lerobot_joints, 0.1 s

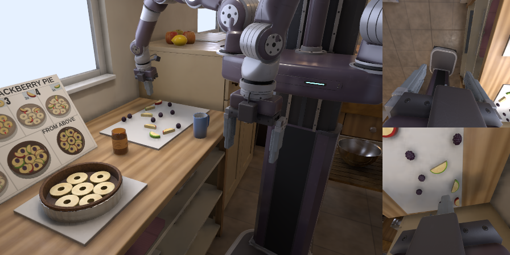R joints 96 66 8 74 -29 31 -81, -44 -683 118, -26 -5 -97, 17 -98 1, 0. L joints -33 22 35 101 0 22 32, 350 2 213, 0 0 -100, 0 -100 0, 94. Torso joints 846. Base. Camera 849 201 502, -74 -53 -42, -59 81 0
{"right_j1.pos": 95.6, "right_j2.pos": 66.2, "right_j3.pos": 7.7, "right_j4.pos": 73.5, "right_j5.pos": -28.7, "right_j6.pos": 31.2, "right_j7.pos": -81.1, "right_grip.pos": 0, "left_j1.pos": -32.5, "left_j2.pos": 21.5, "left_j3.pos": 35.3, "left_j4.pos": 101.3, "left_j5.pos": 0.3, "left_j6.pos": 21.8, "left_j7.pos": 32.2, "left_grip.pos": 100, "t1.pos": 846.0, "forward.pos": 0.0, "left.pos": 0.0, "turn_left.pos": 0.0}

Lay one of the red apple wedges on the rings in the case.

{"right_j1.pos": 100.2, "right_j2.pos": 74.6, "right_j3.pos": 3.8, "right_j4.pos": 62.9, "right_j5.pos": -28.5, "right_j6.pos": 35.6, "right_j7.pos": -87.2, "right_grip.pos": 0, "left_j1.pos": -32.6, "left_j2.pos": 21.5, "left_j3.pos": 35.2, "left_j4.pos": 101.3, "left_j5.pos": 0.2, "left_j6.pos": 21.8, "left_j7.pos": 32.4, "left_grip.pos": 100, "t1.pos": 846.0, "forward.pos": 0.0, "left.pos": -0.1, "turn_left.pos": 0.0}
